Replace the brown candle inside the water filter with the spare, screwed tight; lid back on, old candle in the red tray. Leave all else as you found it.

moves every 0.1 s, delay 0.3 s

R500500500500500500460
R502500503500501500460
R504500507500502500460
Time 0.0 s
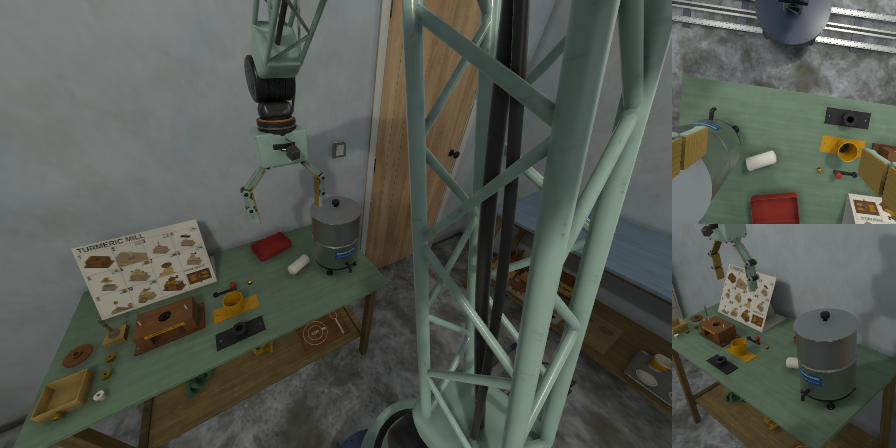C536 R463592391500600500412500453176e515447303

R508500515500505500460
R513500523500508500460
R519500533499511500460
R525501542499514499460
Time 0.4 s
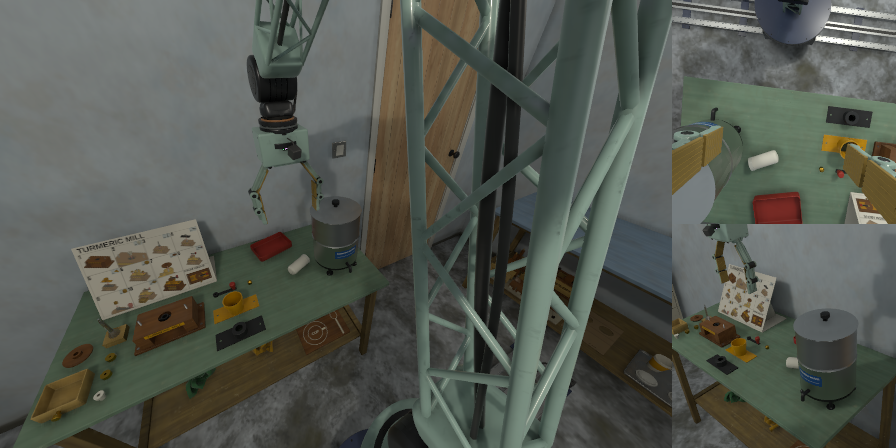C536 R465591394500600500410500456135e515448305

R528500549500516499464
R529501550501516499500
R529500550501515499500
R529501551502515499500
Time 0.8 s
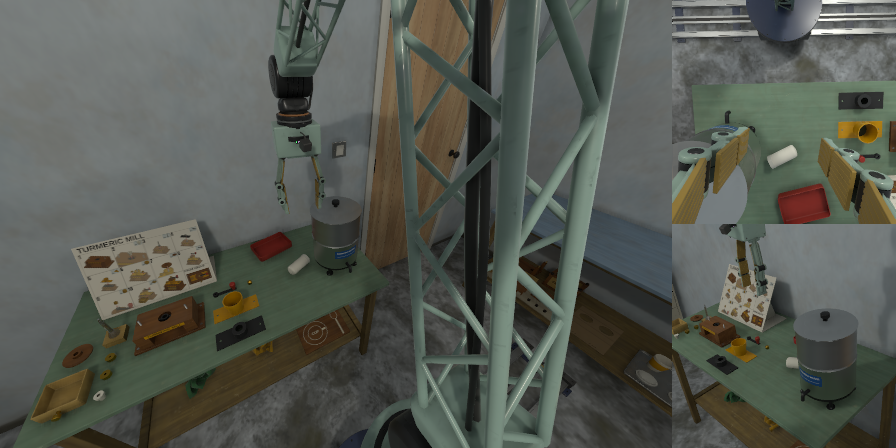C536 R474591410500600498404499474077e516451316

R529501551502515499500
R529500549502514499500
R526500545502512499500
R522501537503510498500
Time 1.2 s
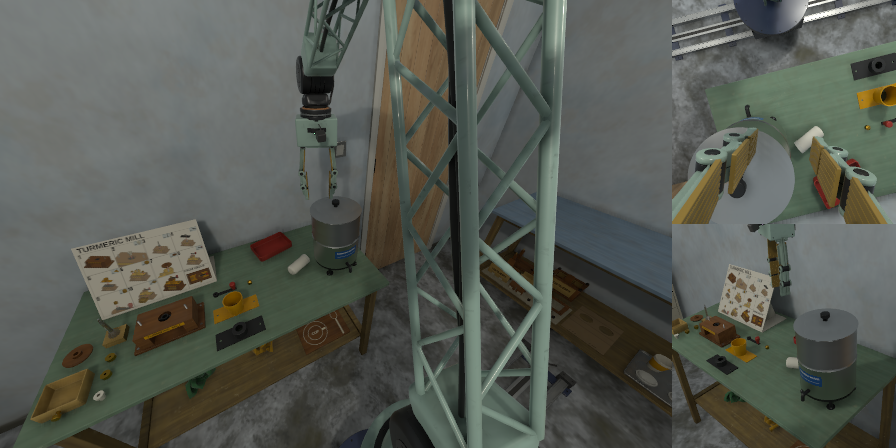C536 R486591430499600497400499495070e518456330

R515500527503508498500
R509500517503505499500
R505500509502502499500
hold
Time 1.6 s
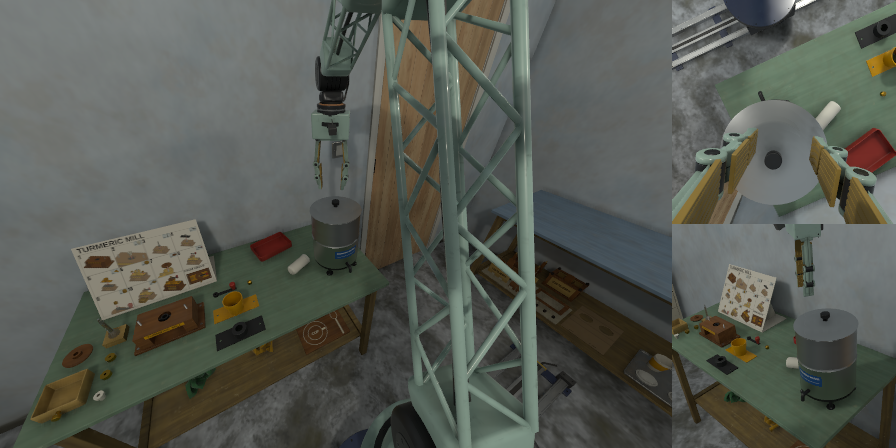C536 R496592447499600498401500512070e520462341

hold
hold
R500500500501500500484
R500507504
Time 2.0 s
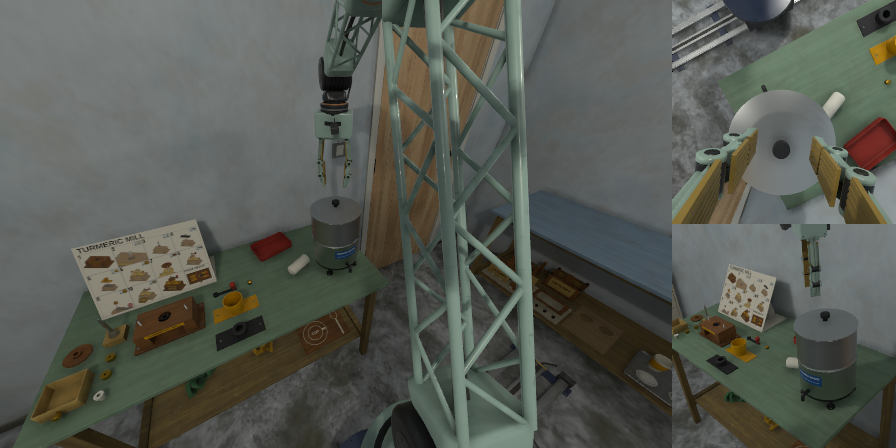C536 R497592448500600499401500512070e521462342

R501515507
R501529514
R502540519
R503544520
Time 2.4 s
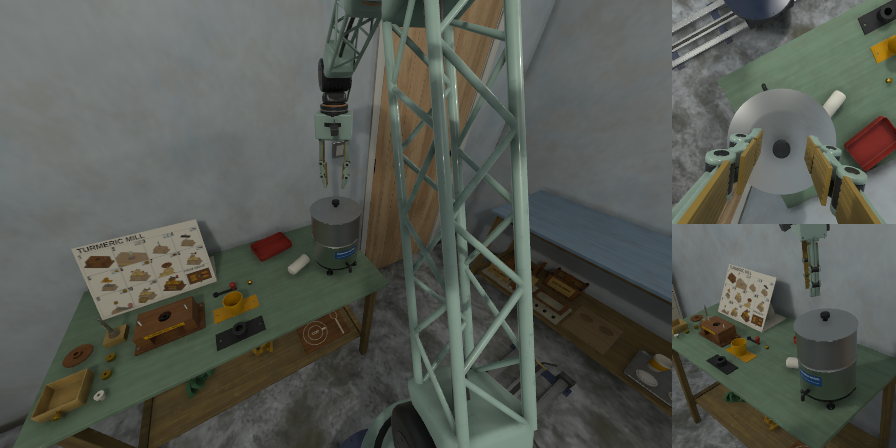C536 R497594449500600500401500512054e520463344

R503543517
R502535510
R500528505
R500518502
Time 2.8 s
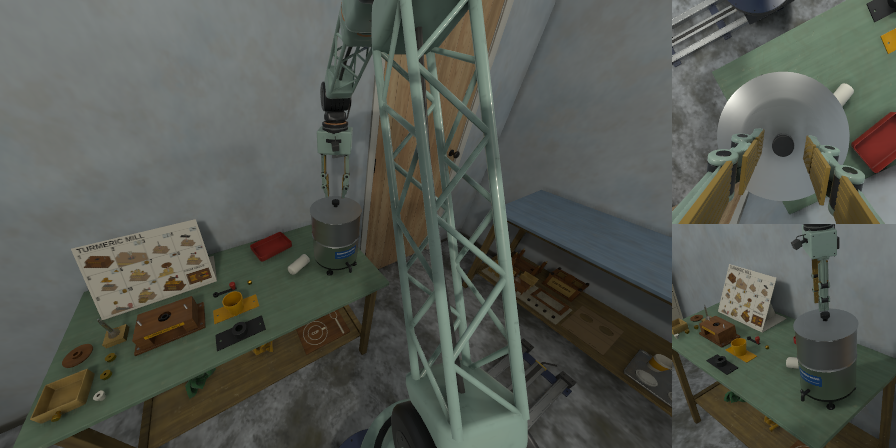C536 R498611457500600499401500512054e519471356

R500510501
hold
hold
R500500499
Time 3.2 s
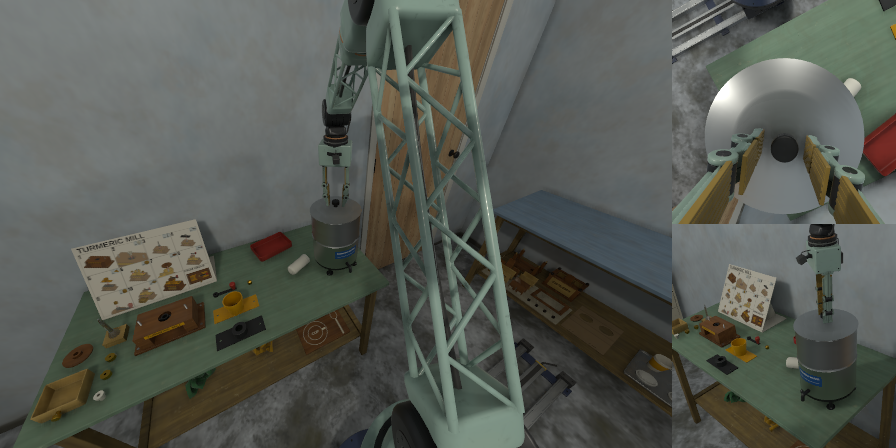C536 R498620458500600500401500512054e518474360

hold
R500500500500500500468
hold
hold
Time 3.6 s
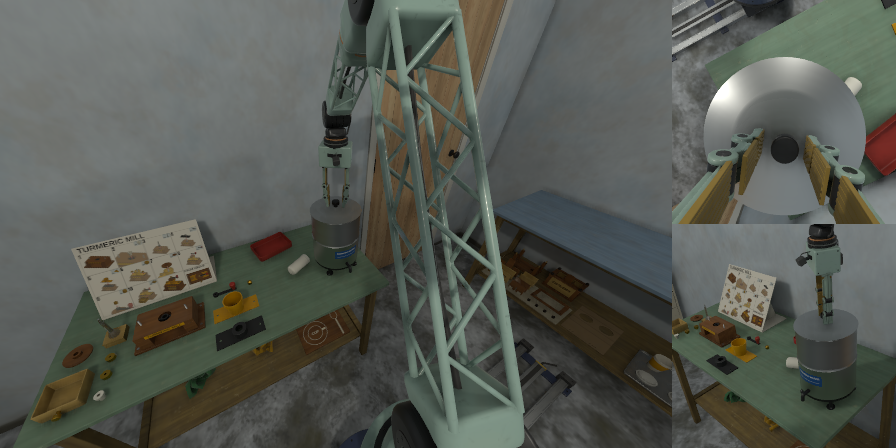C536 R498620458500600500401500512054e518474360

hold
hold
hold
hold
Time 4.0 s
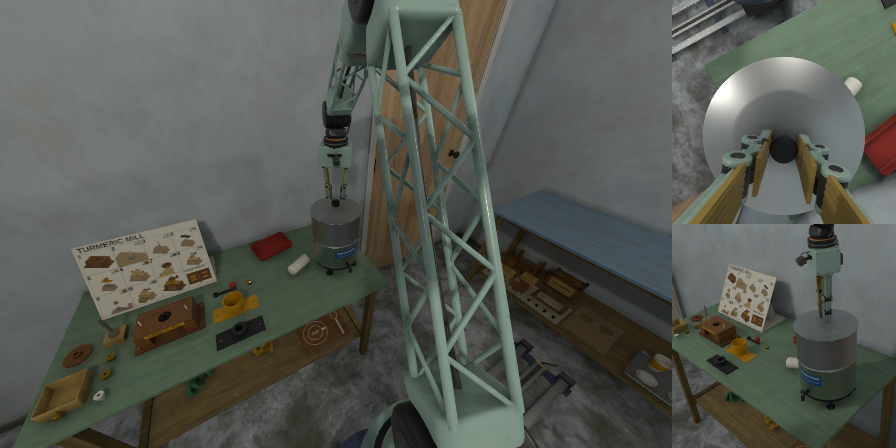C536 R498620458500600500401500512032e518474360

R500497500
R500493499
R499486497
R497480492
R494475484
R491474476
R487479466
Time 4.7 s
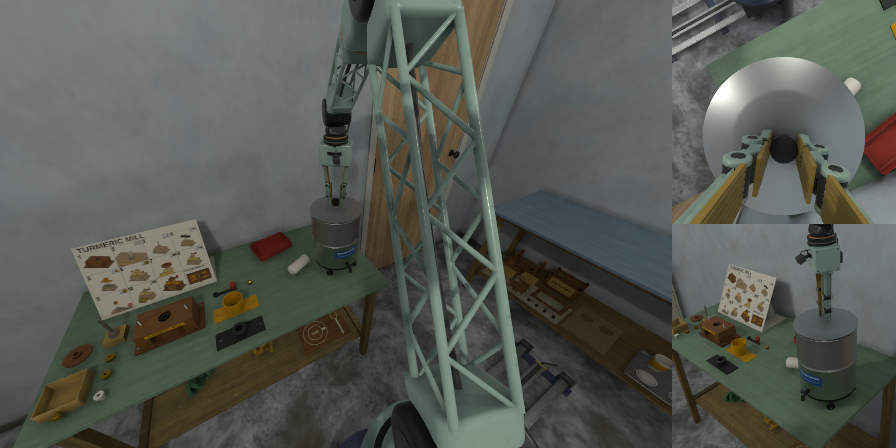C536 R498617457500600500401500512032e519472357

R484484458
R482491452
R481495448
R481499447
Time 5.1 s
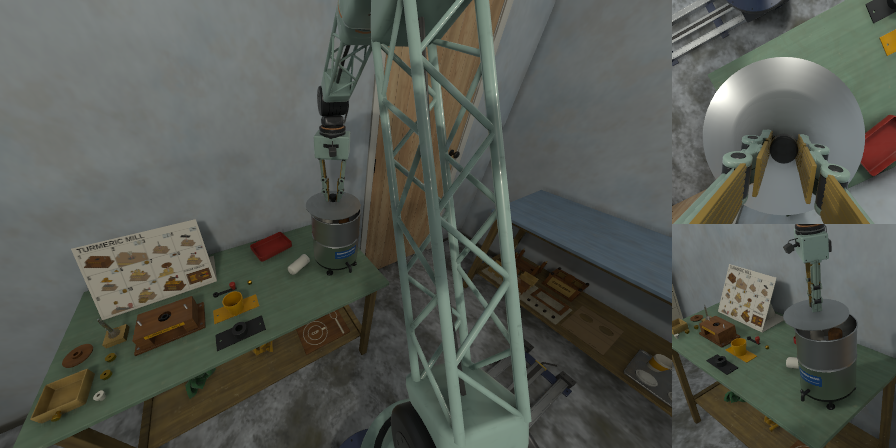C536 R493608446500600501401500513032e518463344

R481499447
R481499447
R481500448
R483506452
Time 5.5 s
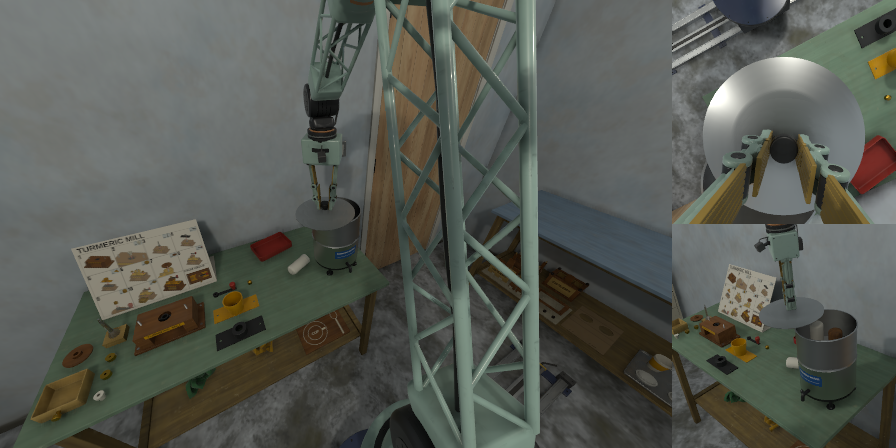C536 R486606425501600502401500513032e516456328

R485513459
R488523469
R492533478
R496544488
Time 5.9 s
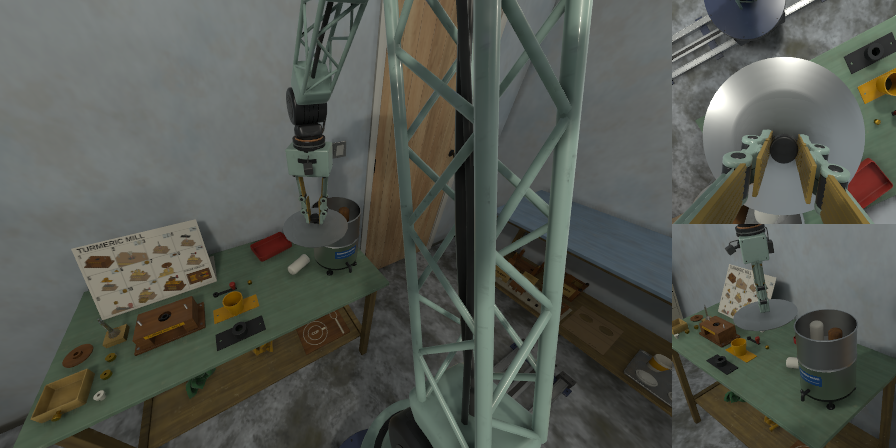C536 R478609403501600502401500513032e515451316

R498551495
R499555499
R500556501
R500555500
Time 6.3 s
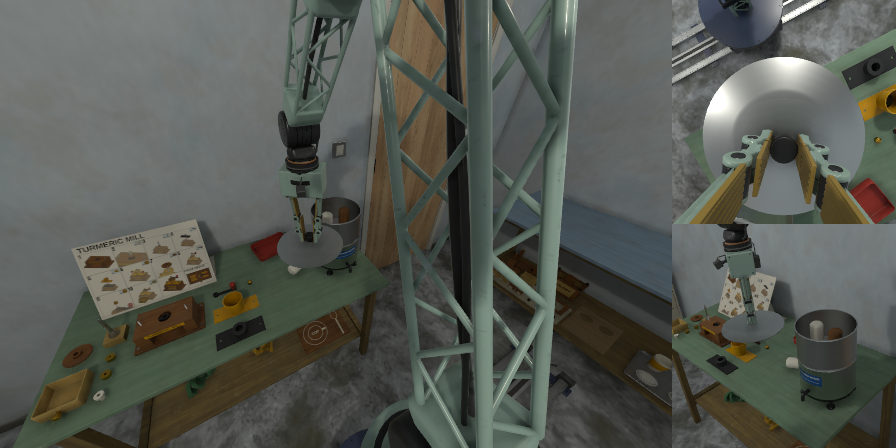C536 R475623397500600500401500512032e510455324

R500555500
R500555499
R500555500
R500554500
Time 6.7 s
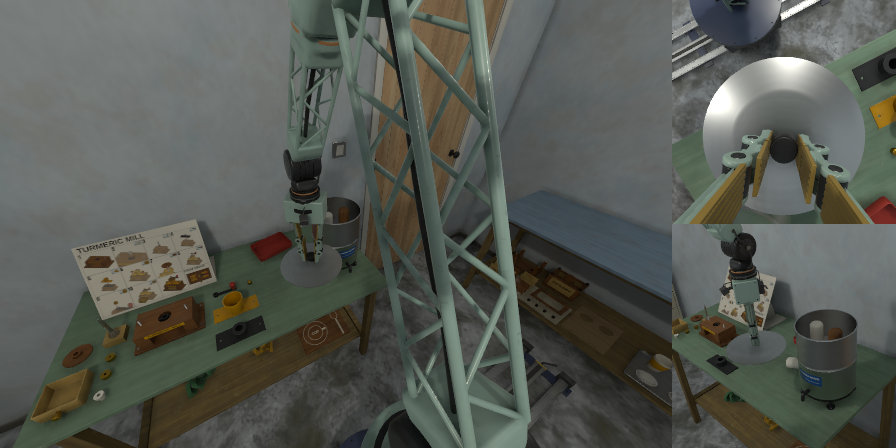C536 R475646397500600499401500512032e502465340

R500553501
R500550500
R500545500
R500538499
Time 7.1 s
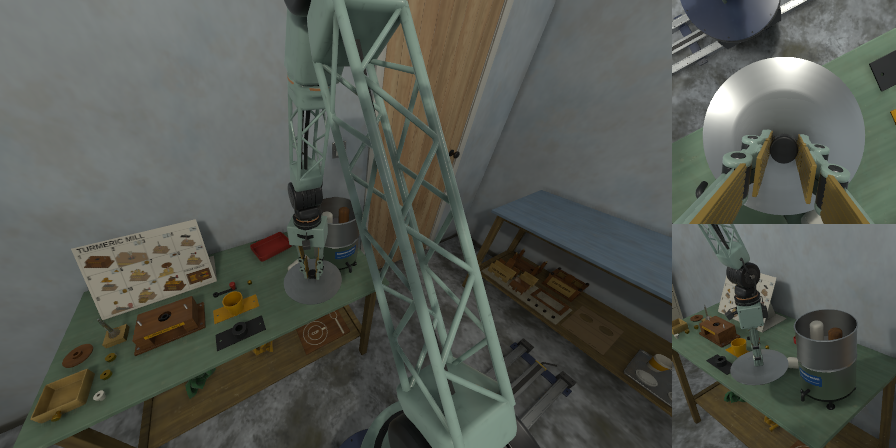C536 R475669397500600499401500512032e494478357

R500531500
R500523500
R500516500
R501510500
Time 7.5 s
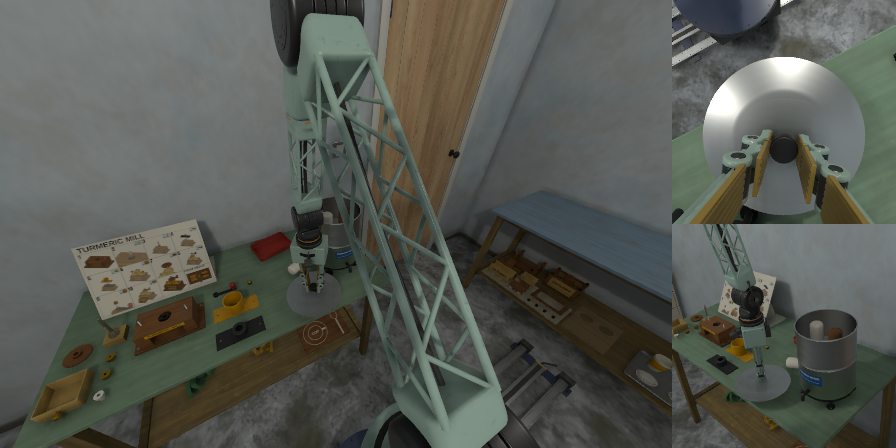C536 R475687397500600500401500512032e488490369

R501505500
R500502500
hold
hold
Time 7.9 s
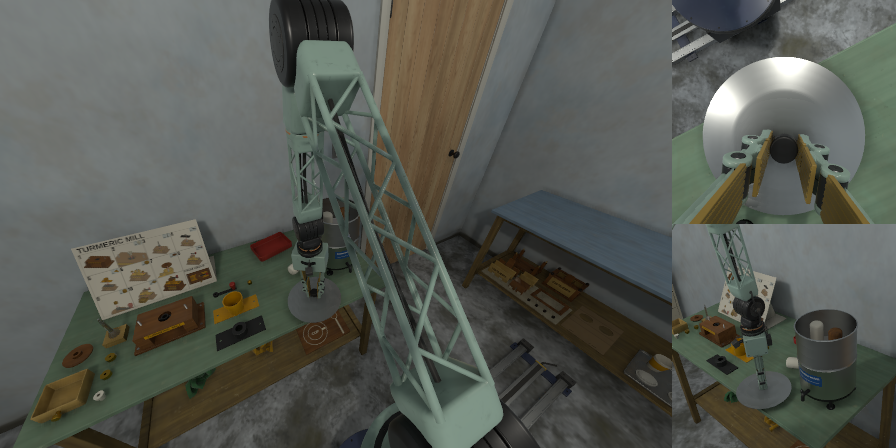C536 R475694397500600500401500512032e487494372

hold
R500500500
R500502500
R500504500
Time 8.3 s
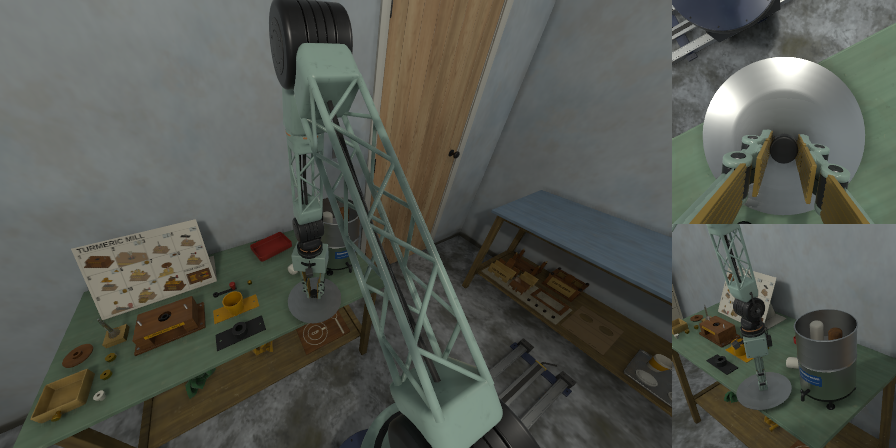C536 R475694397500600500401500512032e487495373

R500505500
R500505500
R500505500
R500499500
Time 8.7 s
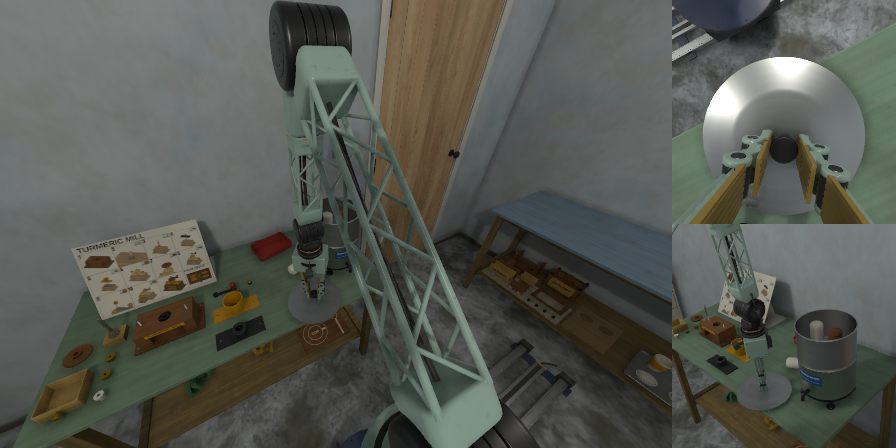C536 R475696397500600500401500512032e486496374

hold
hold
R500500500
hold
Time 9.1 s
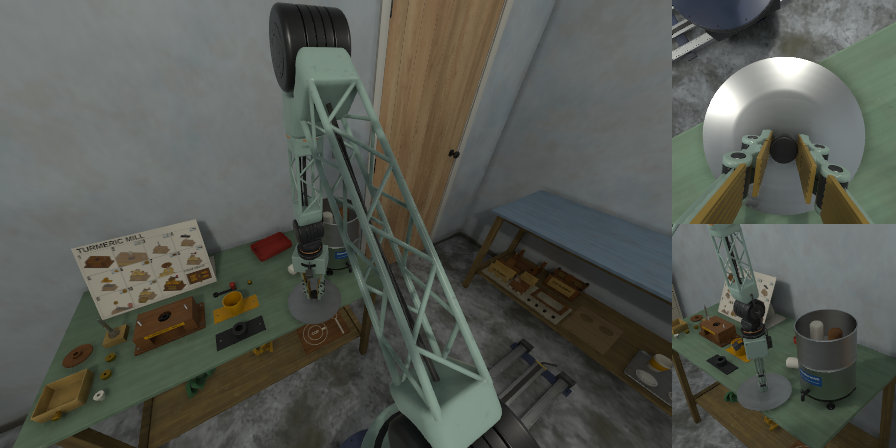C536 R475696397500600500401500512032e486496374

hold
R500500500500500500529
hold
hold
hold
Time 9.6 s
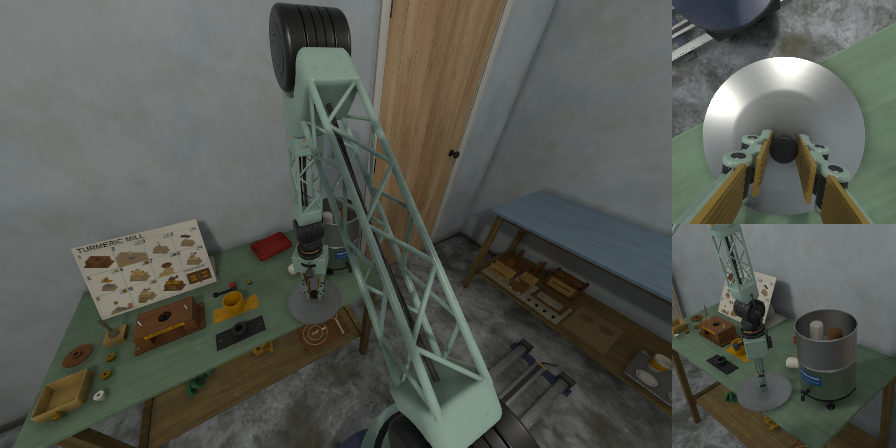C536 R475696397500600500401500512032e486496374

hold
hold
R500498500
R500495500
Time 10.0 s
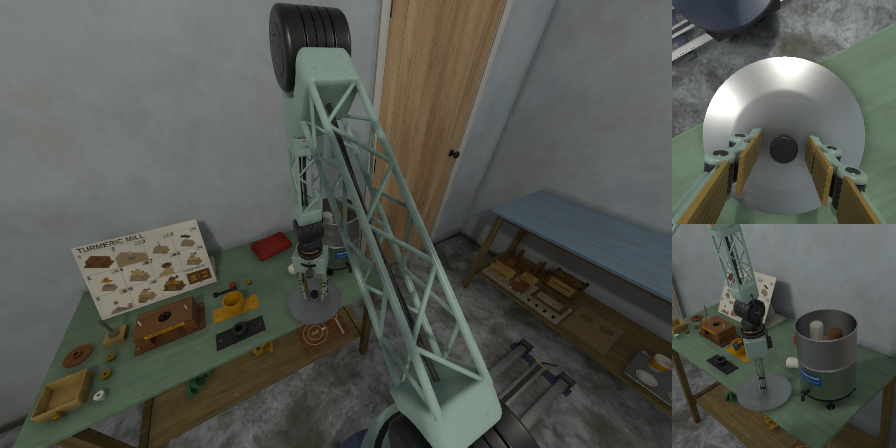C536 R475696397500600500401500512061e486496374

R500488500501501501500
R501480501502502501500
R502470502503505501500
R502461505503510502500
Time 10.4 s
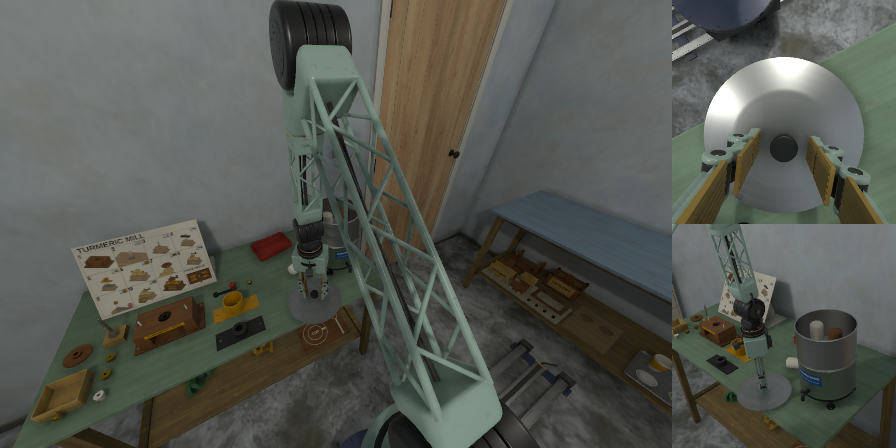C536 R475694397500600501401500513062e487494372

R503453508502517502500
R504448511502524502500
R504445512501529502500
R504444513501532503500
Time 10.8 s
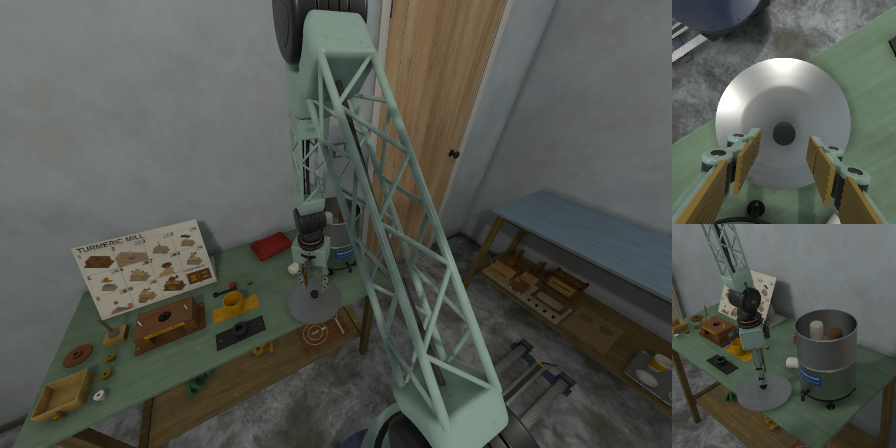C536 R476678399497600505404496527062e493482361

R505443514500534503500
R505443515500535503500
R505443515500535503500
R505443515501534504500
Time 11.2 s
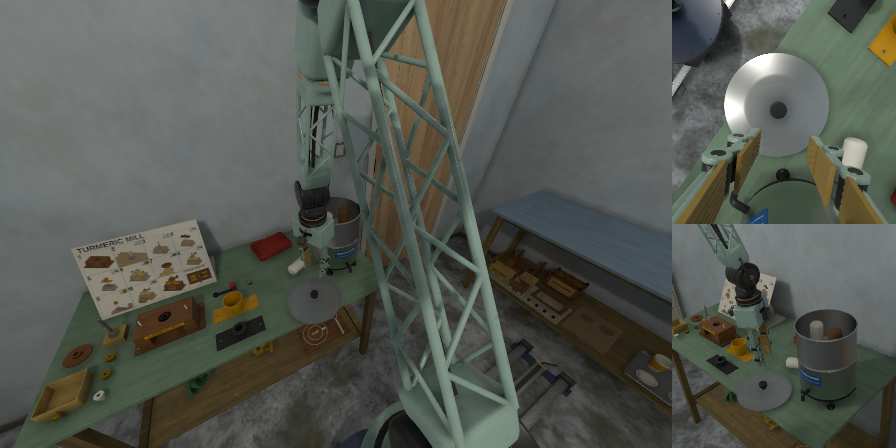C536 R478656404496600508424492565061e503467345

R505444514501534504500
R505445514500534504500
R505448518500535504500
R508455523499535504500
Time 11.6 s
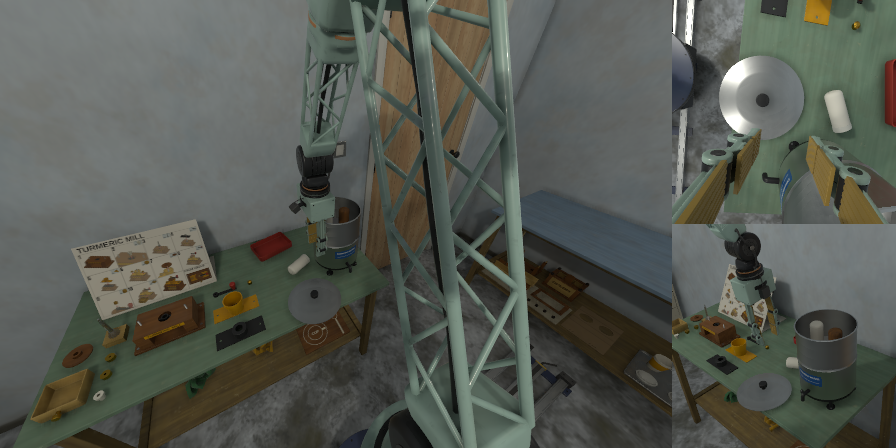C536 R480632410495599512465487593062e512457330

R511466531498536504500
R514478538496537503500
R516491546495538502500
R518501552495538501500
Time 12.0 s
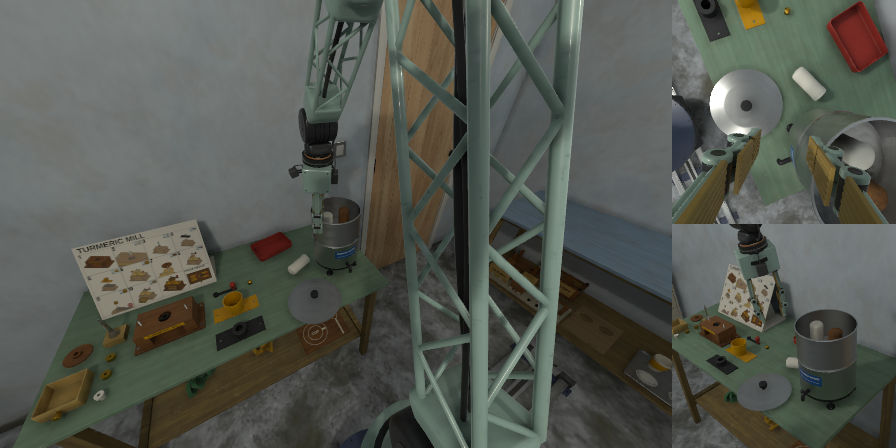C536 R483613419495599513514488598062e517453323

R520508555495537500500
R520511555495537500500
R518511549496534500500
R515510542497528499500
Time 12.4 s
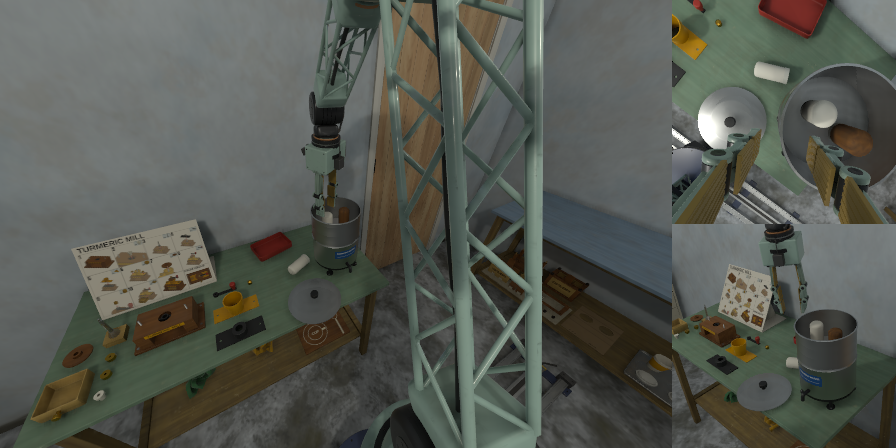C536 R491611438498600506563497578062e518461338

R511508531499521499500
R508506522500514499500
R505503511501507499500
R501501505502503499500
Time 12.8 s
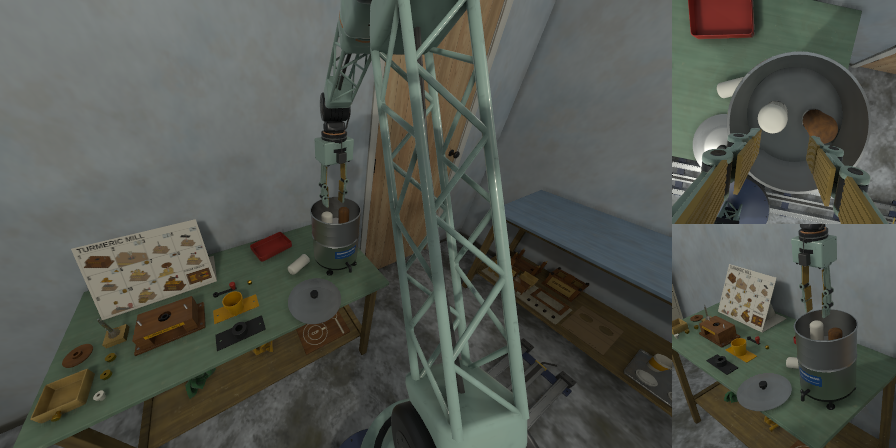C536 R497615455499600499589501546062e519471355

hold
hold
hold
R506505503
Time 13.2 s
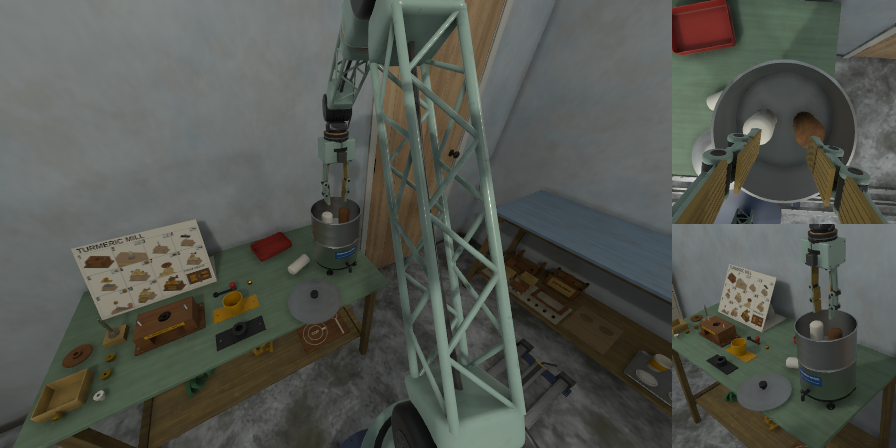C536 R498615458500600500592500540062e519472358

R513510507500501500500
R520519512500503500500
R522526513500503500500
R518531509500502500500
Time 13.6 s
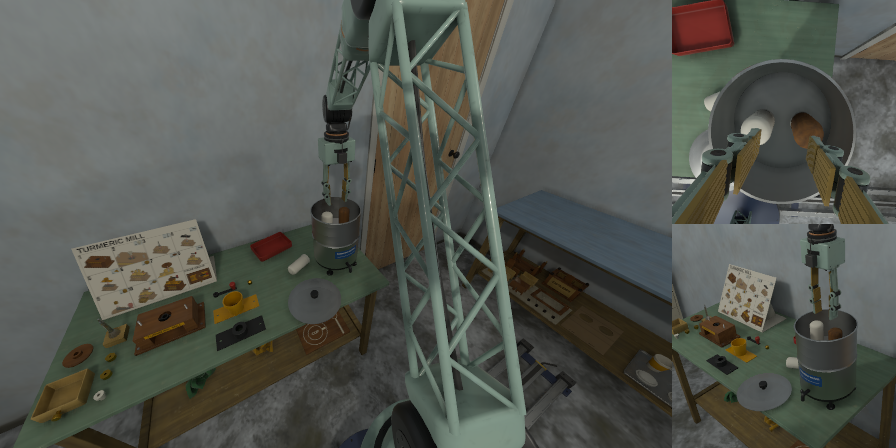C536 R501618460500600500592500539062e520473359

R510531505
R503527501501501500500
R500523501
R500516499
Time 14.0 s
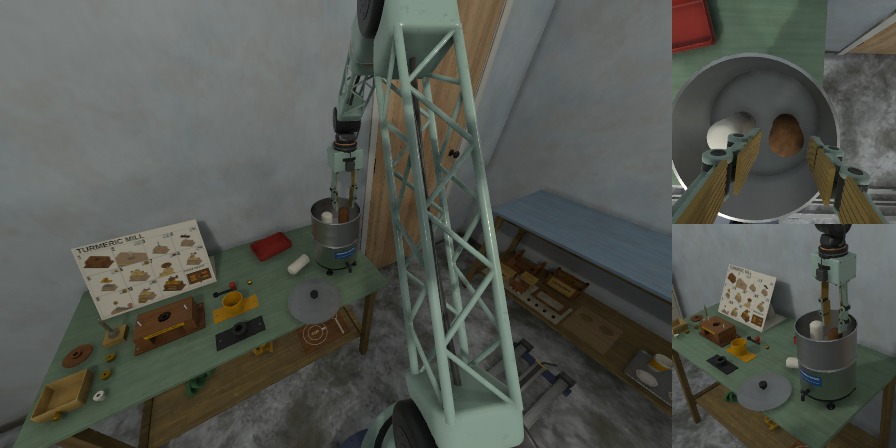C536 R507629463500600499593501537062e522479367

R500510500
R500505500
hold
hold
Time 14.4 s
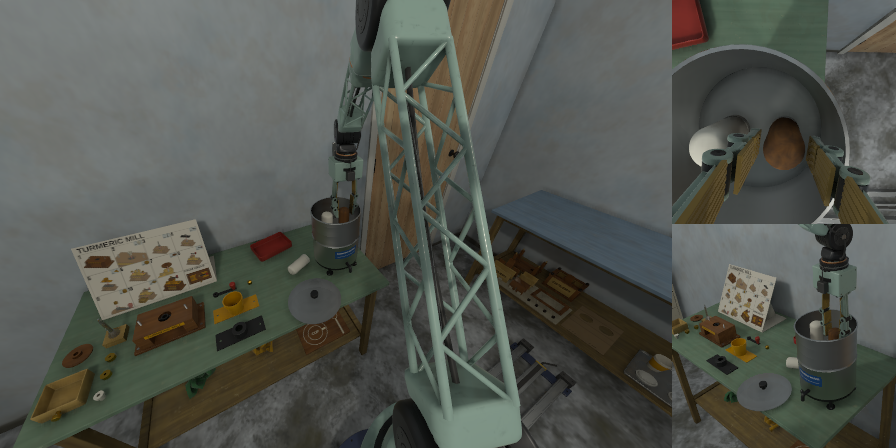C536 R507636463500600500593500536062e522481370

hold
R500499500500500500477
hold
hold
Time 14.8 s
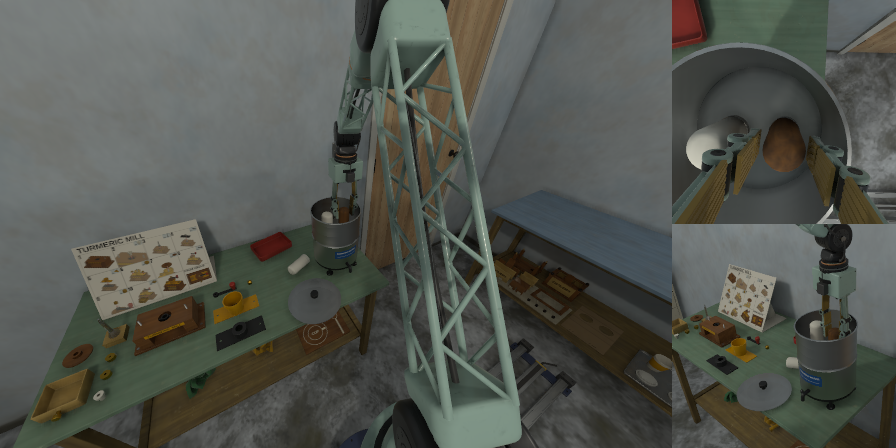C536 R507637463500600500593500536062e522481370

hold
hold
hold
R500500500500498500500
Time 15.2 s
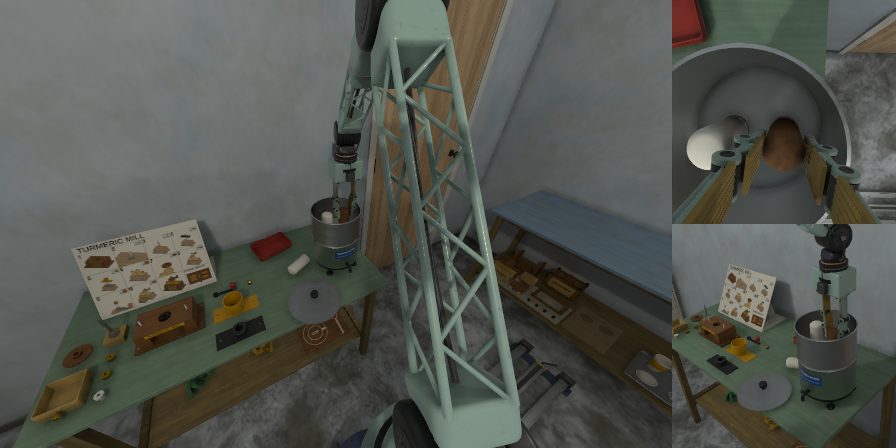C536 R507636463500600500593500536048e522481369

R500500500500489500500
R500500500500478499500
R500499500500467499500
R500499500500460500500
R500499500500456500500
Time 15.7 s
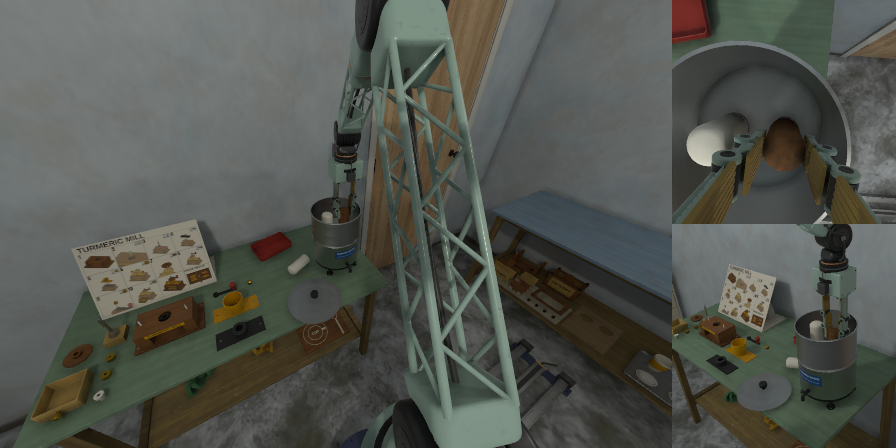C536 R507636463500600500584500554048e522481369

R500498500500456500500
R500498500500456500500
R500498499500457500500
R500498499500456500500
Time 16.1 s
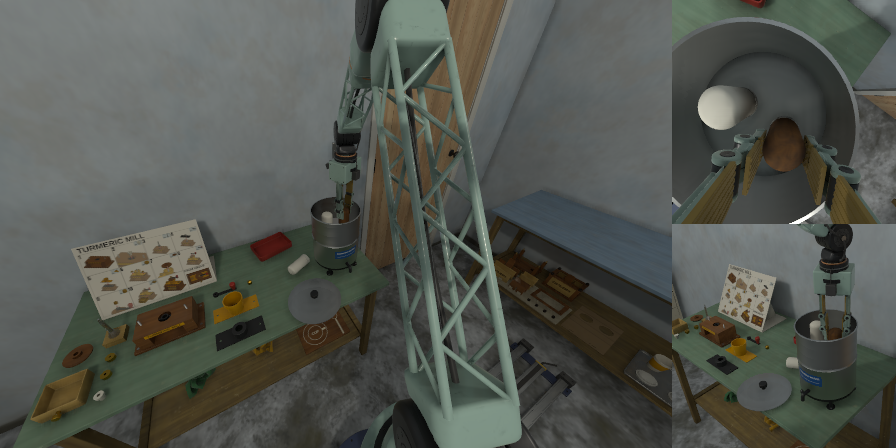C536 R507636463500600500544500590048e522481370

R500498499500457500500
R500498499500457500500
R500498499500457500500
R500498499500456500500
